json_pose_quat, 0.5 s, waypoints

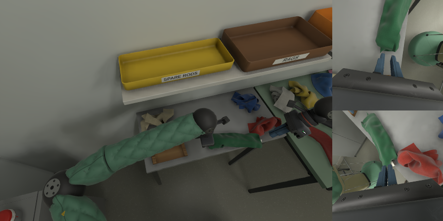R 590 -296 92, 2 56 -83, 82 -48 -31, 4. L 637 -4 71, 0 -23 -97, -99 12 -3, 17. Base. Camera 417 211 748, 52 -9 -85, -21 -98 -3
{"right": {"position": [0.590, -0.296, 0.092], "rotation": [0.258, -0.848, -0.441, -0.143], "gripper": 0.004}, "left": {"position": [0.637, -0.004, 0.071], "rotation": [0.076, 0.658, -0.744, 0.089], "gripper": 0.017}, "base": [0.000, 0.000, 0.000]}

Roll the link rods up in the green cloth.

{"right": {"position": [0.582, -0.300, 0.095], "rotation": [0.298, -0.904, -0.281, -0.121], "gripper": 0.007}, "left": {"position": [0.634, -0.009, 0.066], "rotation": [0.066, 0.650, -0.753, 0.079], "gripper": 0.013}}
